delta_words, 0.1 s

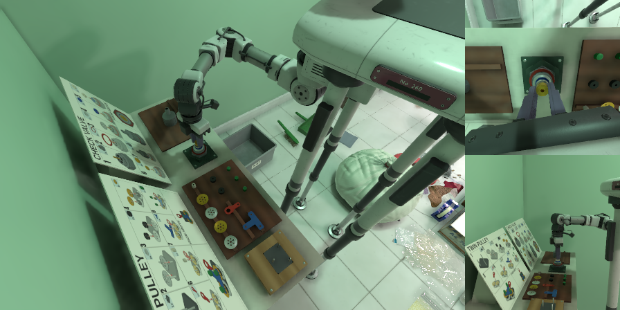R -132 664 554, 1 100 0, 73 -1 -68, 21. Base. Camera 744, -1 80 60, 100 1 0

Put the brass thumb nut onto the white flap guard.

R down 2 close 20 B500500500
